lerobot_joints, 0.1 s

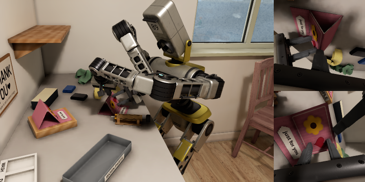R joints 137 -9 -121 137 -78 93 90, 296 -151 47, 54 -67 -50, 27 -43 86, 40. L joints 100 -4 -87 69 -48 84 -72, 340 -157 94, -47 -33 -82, 56 -83 1, 0. Torso joints 227. Base. Camera 880 633 523, -62 -67 -40, -75 67 4
{"right_j1.pos": 137.3, "right_j2.pos": -8.6, "right_j3.pos": -120.8, "right_j4.pos": 137.2, "right_j5.pos": -77.9, "right_j6.pos": 93.2, "right_j7.pos": 89.9, "right_grip.pos": 36, "left_j1.pos": 100.0, "left_j2.pos": -4.3, "left_j3.pos": -86.9, "left_j4.pos": 69.0, "left_j5.pos": -48.4, "left_j6.pos": 84.1, "left_j7.pos": -72.2, "left_grip.pos": 0, "t1.pos": 227.4, "forward.pos": 0.0, "left.pos": 0.0, "turn_left.pos": 0.0}

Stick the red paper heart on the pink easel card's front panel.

{"right_j1.pos": 137.2, "right_j2.pos": -8.3, "right_j3.pos": -121.2, "right_j4.pos": 137.3, "right_j5.pos": -78.3, "right_j6.pos": 93.0, "right_j7.pos": 89.8, "right_grip.pos": 41, "left_j1.pos": 99.7, "left_j2.pos": -4.5, "left_j3.pos": -87.3, "left_j4.pos": 68.9, "left_j5.pos": -48.6, "left_j6.pos": 84.2, "left_j7.pos": -72.3, "left_grip.pos": 0, "t1.pos": 227.0, "forward.pos": 0.0, "left.pos": -0.1, "turn_left.pos": 0.0}
